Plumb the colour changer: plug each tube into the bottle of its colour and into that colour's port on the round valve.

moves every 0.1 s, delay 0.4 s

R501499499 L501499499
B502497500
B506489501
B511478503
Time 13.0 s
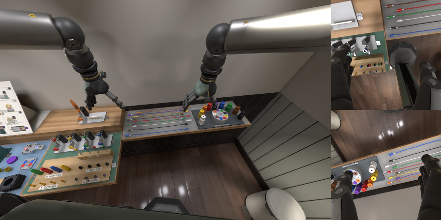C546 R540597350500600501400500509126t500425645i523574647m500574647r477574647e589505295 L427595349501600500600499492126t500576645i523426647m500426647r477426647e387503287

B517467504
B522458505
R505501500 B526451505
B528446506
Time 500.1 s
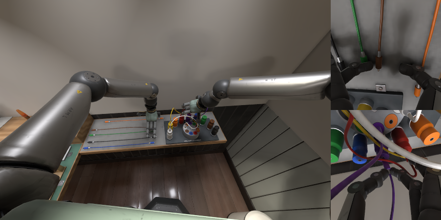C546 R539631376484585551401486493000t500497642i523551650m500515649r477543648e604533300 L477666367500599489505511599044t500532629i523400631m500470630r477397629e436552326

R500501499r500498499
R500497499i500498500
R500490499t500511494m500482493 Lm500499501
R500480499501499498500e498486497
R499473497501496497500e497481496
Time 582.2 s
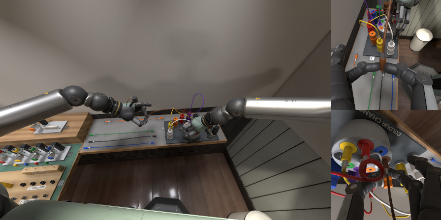C546 R533641350459585532429492431000t500492643i523548649m500509646r477548650e619544290 L475614344577563514514505401005t500506629i523421645m500483630r477411640e365561281

Rt500489503i500497499m500509501r500497499
Rt500492504r500497498
Ri500499499r500498499
Rt500498502m500502501
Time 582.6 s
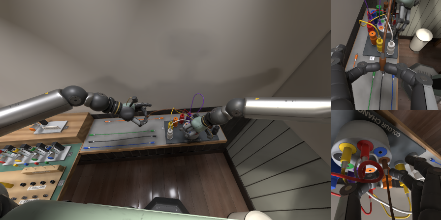C546 R533641349459585532429492431010t500486640i523544648m500514645r477545648e619544290 L475614344577563514514505401005t500506629i523421645m500483630r477411640e365561281

hold
Rt500500501
hold
hold
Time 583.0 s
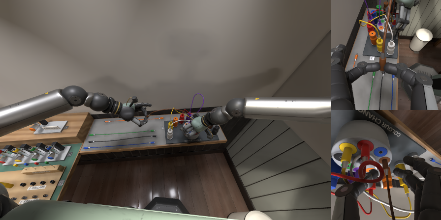C546 R533641349459585532429492431030t500475644i523541647m500523647r477541647e619544290 L475614344577563514514505401005t500506629i523421645m500483630r477411640e365561281

R504490496e503492496
R508478493e506486491
R513466489e513482482
R517460485499501501500e517481475
R520457484499502502500
R521456483499502501500
R521455482499503501500
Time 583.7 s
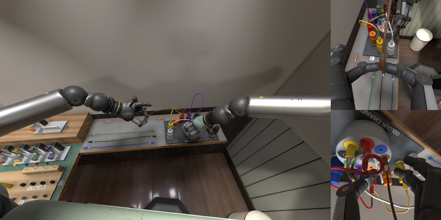C546 R535637348459585532429492431030t500476645i523541646m500523647r477541647e621540287 L475614344577563514514505401005t500506629i523421645m500483630r477411640e365561281

R518455482498504502500
R505456481496508505500
R490458481495513508500e504488484
R472468484494517510500
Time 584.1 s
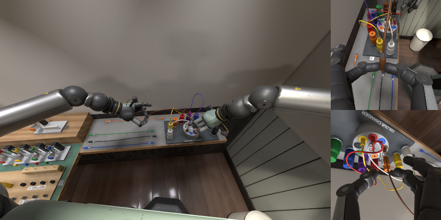C546 R543619342458585533427490432030t500476645i523541646m500523647r477541647e630533274 L475614344577563514514505401005t500506629i523421645m500483630r477411640e365561281

R458479487492520511500
R451488490492520512500
R448492491493519512500e475482532
R449496492494518511500e468480536
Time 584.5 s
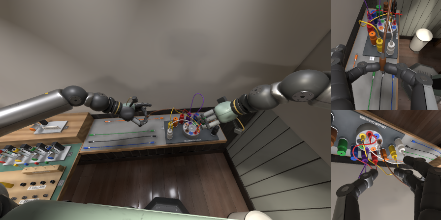C546 R546602335456583534422483440030t500476645i523541646m500523647r477541647e635529262 L475614344577563514514505401005t500506629i523421645m500483630r477411640e365562281

R450499494494516510500
R449502495494515509500
R449503497495514509500
R449504497496514509500e446488536
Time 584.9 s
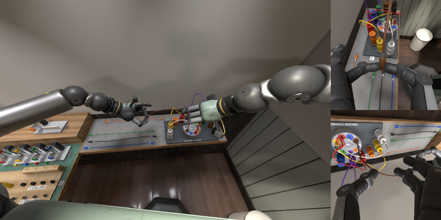C546 R528594330453579538413464467030t500476645i523541646m500523647r477541647e627522272 L475615344577563514514505401005t500506629i523421645m500483630r477411640e365562282

R451504499496514508500
R462506509497510506500
R473510521498507504500
R485513526499504503500
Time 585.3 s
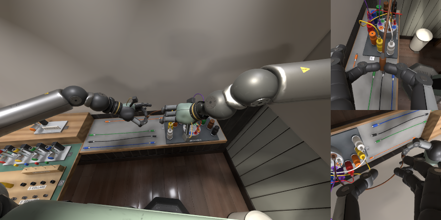C546 R503594328452576543414448495030t500476645i523541646m500523647r477541647e609516290 L475615344577563514514505401005t500506629i523421645m500483630r477411640e365562281

R491514525e491516511
R493515521e491515510
R491514515e490512509
R490513511
